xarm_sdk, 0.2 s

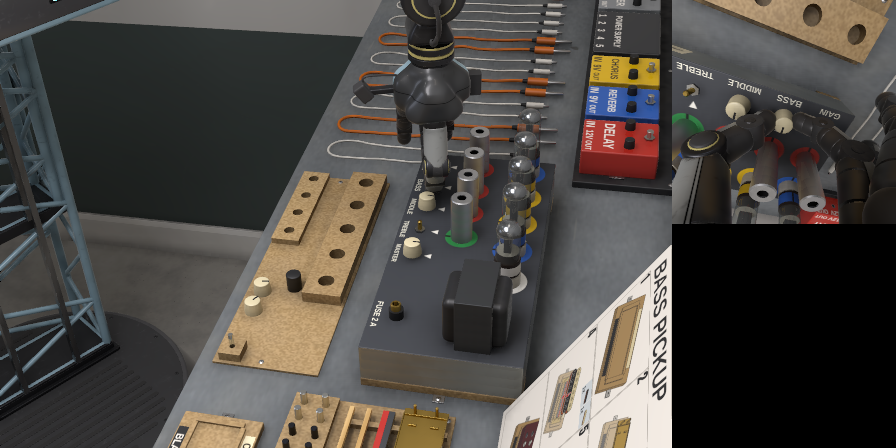R 692 371 74, 0 0 -100, -76 66 0, 15, tips 0 -20 175, 30 102 172, 0 18 177, -30 103 172. Camera 1507 -495 867, -62 52 -59, 68 73 -7
arm.set_servo_cartesian([692.1, 370.7, 74.4, 179.8, -0.1, -131.0])
arm.set_gripper_position(82)
arm.move_thumb(0.0, -20.2, 174.8)
arm.move_index(30.3, 102.4, 172.3)
arm.move_middle(0.0, 17.8, 176.6)
arm.move_ring(-30.3, 103.2, 172.3)

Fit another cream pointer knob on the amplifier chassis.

arm.set_servo_cartesian([692.1, 370.8, 61.2, 179.8, -0.1, -130.9])
arm.set_gripper_position(0)
arm.move_thumb(0.0, -2.2, 167.8)
arm.move_index(30.3, 97.2, 174.9)
arm.move_middle(0.0, -9.2, 164.6)
arm.move_ring(-30.3, 97.2, 175.3)
